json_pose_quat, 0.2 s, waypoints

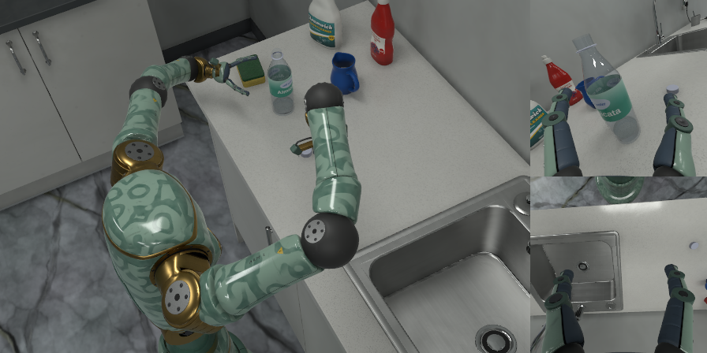R 356 -30 332, 0 0 -100, 0 100 0, 83, tips 0 -50 96, 0 49 97. L 398 483 140, 77 -64 0, -59 -70 -41, 83, tips 0 50 96, 0 -49 97. Camera -1 -778 1330, 19 61 -77, 90 -42 -11
{"right": {"position": [0.356, -0.030, 0.332], "rotation": [0.001, 0.000, -1.000, 0.001], "gripper": 0.083, "thumb": [0.000, -0.050, 0.096], "index": [0.000, 0.049, 0.097]}, "left": {"position": [0.398, 0.483, 0.140], "rotation": [0.098, 0.601, -0.373, 0.700], "gripper": 0.083, "thumb": [0.000, 0.050, 0.096], "index": [0.000, -0.049, 0.097]}}

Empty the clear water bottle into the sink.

{"right": {"position": [0.357, -0.030, 0.333], "rotation": [0.000, 0.000, -1.000, 0.001]}, "left": {"position": [0.392, 0.505, 0.116], "rotation": [0.177, 0.681, -0.190, 0.685]}}
